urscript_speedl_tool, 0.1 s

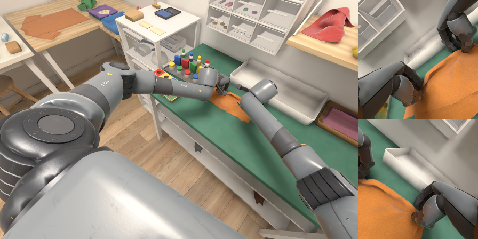R 368 593 491, 1 100 3, 67 -3 74, 17, tips 17 30 123, 25 63 124, 6 65 124, -14 63 121. L 223 593 579, 12 98 13, -68 18 -71, 10, tips 17 -36 122, 25 -63 124, 6 -63 125, -14 -63 121. Base. Camera 610, 0 83 56, 100 0 0

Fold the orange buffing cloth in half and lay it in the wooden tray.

speedl(in_tool([0.000, 0.000, 0.000, 0.00, 0.00, 0.00]), a=5) # right
rq_move(191) # right
set_thumb([0.000, 0.000, 0.000]) # right
set_index([0.000, 0.000, 0.000]) # right
set_middle([0.000, 0.000, 0.000]) # right
set_ring([0.000, 0.000, 0.000]) # right
speedl(in_tool([0.000, 0.000, 0.000, 0.00, 0.00, 0.00]), a=5) # left
rq_move(173) # left
set_thumb([-0.001, 0.016, -0.002]) # left
set_index([0.000, 0.000, 0.000]) # left
set_middle([0.000, 0.000, 0.000]) # left
set_ring([0.000, 0.000, 0.000]) # left
set_base([0.000, 0.000, 0.00])
